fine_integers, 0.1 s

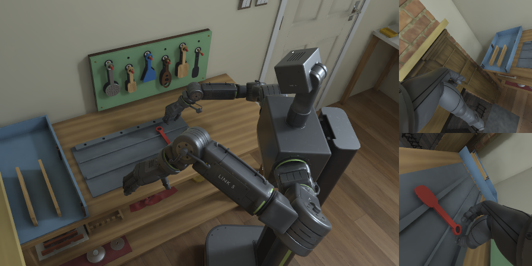R 454 -408 105, 12 -21 -97, 86 50 0, 29, tips 12 18 104, 20 60 106, 5 60 105, -9 34 55, -18 33 50. L 506 290 547, 0 0 -100, -100 0 0, 81, tips 13 10 103, 18 -89 104, 3 -90 105, -11 -90 102, -24 -88 86. Base. Camera 458 805 1276, -9 -70 -71, -99 2 10
45403,-40837,10482,14538,25357,-1864,2935,1222,1819,10438,1961,5991,10561,535,6037,10533,-863,3401,5522,-1832,3263,5008,50565,29026,54665,22229,-22172,-22,8060,1263,1034,10330,1774,-8903,10426,337,-8952,10525,-1054,-9012,10210,-2367,-8787,8575,0,0,0

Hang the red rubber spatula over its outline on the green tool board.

46922,-36485,8015,15414,27132,-138,2960,1233,1784,10441,1958,5986,10563,531,5999,10536,-871,3426,5449,-1788,3313,4970,50533,29035,54670,22215,-22159,-18,8060,1263,1034,10330,1774,-8903,10426,337,-8952,10525,-1054,-9012,10209,-2367,-8787,8574,-2,-1,0
